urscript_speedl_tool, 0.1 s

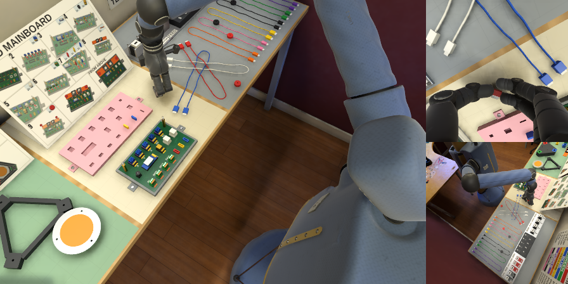R -164 857 742, -2 100 -1, 43 0 -90, 7, tips 0 -17 159, 15 7 159, -15 17 161. Base. Camera 1618, 2 85 52, 100 -3 0

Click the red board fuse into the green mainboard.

speedl(in_tool([-0.001, 0.000, -0.047, 0.00, 0.00, 0.22]), a=5)
rq_move(255)
set_thumb([0.000, 0.000, 0.000])
set_index([0.000, 0.000, 0.000])
set_middle([0.000, 0.000, 0.000])
set_base([0.000, 0.000, 0.00])
